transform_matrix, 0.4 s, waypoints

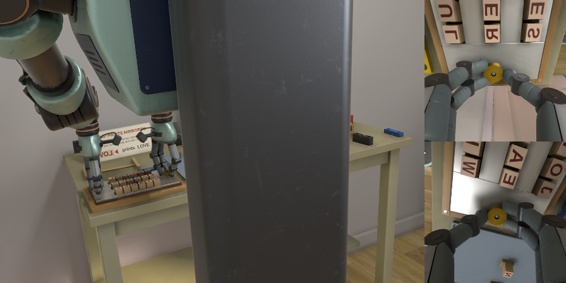R 620 -105 42, 0 0 -100, 95 31 0, 17, tips 0 -17 145, 12 17 146, -12 17 146. L 621 95 42, 0 0 -100, -100 8 0, 17, tips 0 17 145, 12 -17 146, -12 -16 146. Base. Camera -489 233 479, 87 -38 -30, -42 -91 -7
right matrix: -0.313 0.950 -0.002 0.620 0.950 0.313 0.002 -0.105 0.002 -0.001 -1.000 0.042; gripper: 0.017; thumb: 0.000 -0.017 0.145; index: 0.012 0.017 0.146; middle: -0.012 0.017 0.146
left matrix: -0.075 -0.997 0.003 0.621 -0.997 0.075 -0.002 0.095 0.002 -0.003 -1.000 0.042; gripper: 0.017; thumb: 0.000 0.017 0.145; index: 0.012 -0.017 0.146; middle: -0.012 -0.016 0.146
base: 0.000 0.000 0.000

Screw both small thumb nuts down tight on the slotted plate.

right matrix: 0.572 0.820 -0.002 0.621 0.820 -0.572 0.003 -0.103 0.001 -0.004 -1.000 0.042; gripper: 0.001; thumb: 0.000 -0.009 0.142; index: 0.012 0.011 0.144; middle: -0.012 0.010 0.144
left matrix: -0.839 -0.545 -0.002 0.623 -0.545 0.839 -0.003 0.097 0.003 -0.001 -1.000 0.043; gripper: 0.001; thumb: 0.000 0.011 0.142; index: 0.012 -0.011 0.145; middle: -0.012 -0.012 0.144
